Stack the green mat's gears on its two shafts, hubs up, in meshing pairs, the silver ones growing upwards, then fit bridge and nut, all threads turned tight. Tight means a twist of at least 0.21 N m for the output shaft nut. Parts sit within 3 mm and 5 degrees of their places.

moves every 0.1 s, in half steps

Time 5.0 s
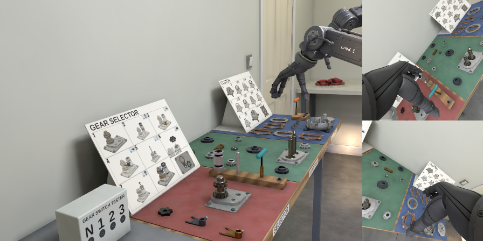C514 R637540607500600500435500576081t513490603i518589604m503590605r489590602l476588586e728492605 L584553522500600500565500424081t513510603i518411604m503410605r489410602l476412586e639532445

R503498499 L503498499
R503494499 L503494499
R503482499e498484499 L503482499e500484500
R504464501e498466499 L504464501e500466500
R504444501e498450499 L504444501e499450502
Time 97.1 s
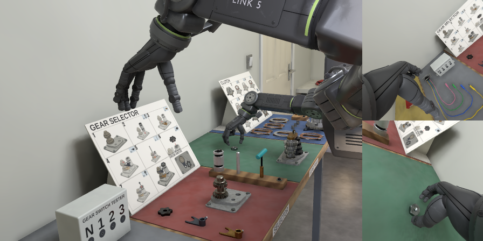C514 R553619617500600500401500486044t513511604i520567605m505567605r492533555l482533550e624570567 L485529397500600500585500447081t513510603i518411604m503410605r489410602l476412586e560508340

hold
hold
R501514498502498501500t500501500m500499500
R502524497t500507500i500497500m500497499
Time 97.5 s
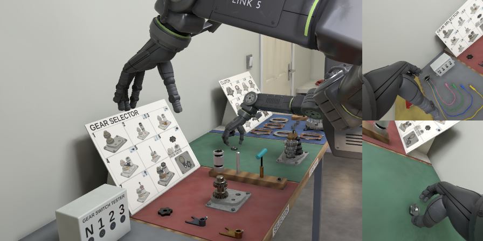C514 R553620617500600500401500485043t513512604i520567605m505567605r492533555l482533550e623570567 L485529397501600500585500447081t513510603i518411604m503410605r489410602l476412586e560508340

R502532497t500503500i500498500m500498500
R501528498t500504500i500498500m500498500
R501520498t500508499i499495499m500495499r500501499l500500499
Rt500504500i500495500m500496500r500500501l501500500
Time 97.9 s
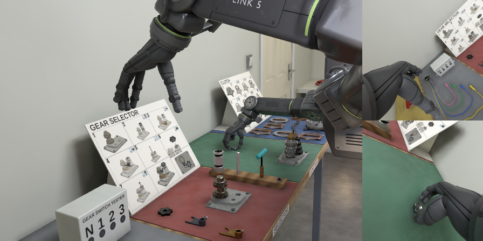C514 R553624616500600500401500485034t513517604i520564605m505564605r492534555l482533550e622572566 L485529397500600500585500447081t513510603i518411604m503410605r489410602l476412586e560508340

R501504498t500507500i500491500m500491500r500500501
Rt500500501i500499500m500499500r500500501l500500501
Rt500507498i500498499m500498499r500500499l500500499
Rt501515496i499495499m500495498r500500497l500500498
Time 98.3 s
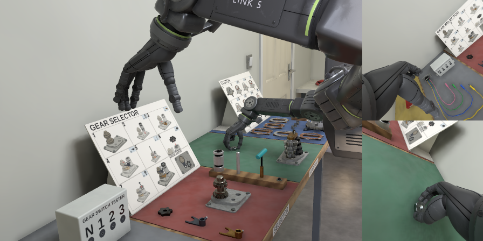C514 R553625616500600500401500485026t513521604i520559605m505559605r492534555l482533550e622572566 L485529397500600500585500447081t513510603i518411604m503410605r489410602l476412586e560508340

Rt501517495i499492499m500493498
R503500499t501514496i499492498m500492498r500500497l501500498
R506496499t501515496i499491498l501501498
R518476491t501512497i499492498r500500498
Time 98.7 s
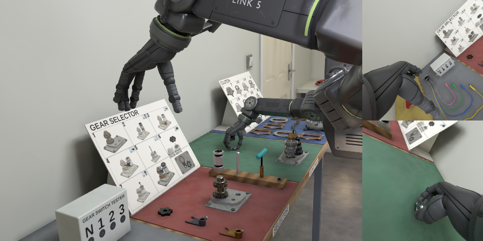C514 R553625616500600500401500485022t513523604i520558605m506558605r492534552l483533547e622572566 L485529397501600500585500447081t513510603i518411604m503410605r489410602l476412586e560508340

R537450481t500510498i499494499m499495499r500500498l500500498
R567426465r500500498l500500498
R591416450500502500500t501512497r500500498
R609414441t501513496i499493498m500494498r500500498l500500498
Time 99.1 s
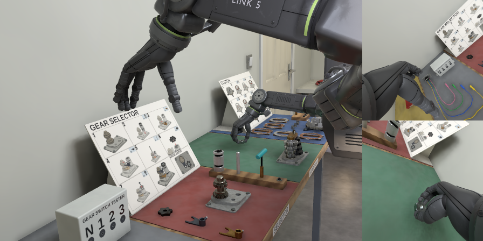C514 R562615612499600501401500486022t513523604i520558605m505558605r492534549l482534545e636572567 L485529397501600500585500447081t513510603i518411604m503410605r489410602l476412586e560508340

R617416434t501515495i499492498m500493497r500501498l500501498
R617420434m500492497e655414495
R610426432m500491497e644404486
R603430432r500501499e624426472
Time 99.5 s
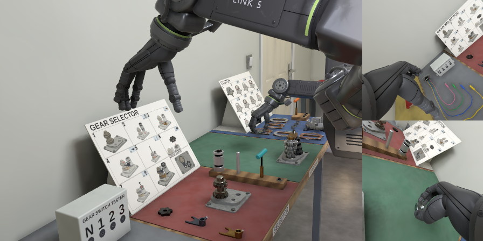C514 R580603602499600502401499487020t513525604i520556605m504558605r492534548l482534543e661561565 L485529397501600500585500447081t513510603i518411604m503410605r489410602l476412586e560508340

R601432432e602478452
R605436433e592516434
R619442433498500499500e593526418
R622462437e593514415
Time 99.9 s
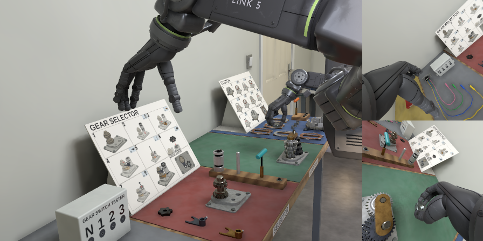C514 R596594592498600501401499486020t513524604i520556605m504558605r492535547l482534543e677561557 L485529397501600500585500447081t513510603i518411604m503410605r489410602l476412586e560509340

R608494447e583498423
R580518462e562486443
R548520479
R523514491
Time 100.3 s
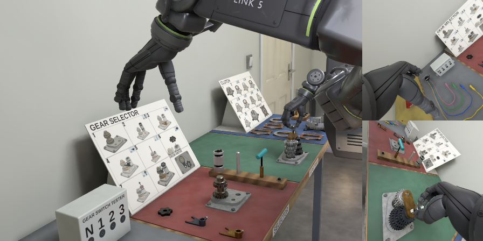C514 R608595586499600501401499486020t513525604i520556605m504558605r492535547l482534543e688560546 L486529397500600500585500447081t513510603i518411604m503410605r489410602l476412586e560509340

Rt499511497i500496499m501492497r499501500l500501500
Rt499508498i500497499m501494498
hold
hold
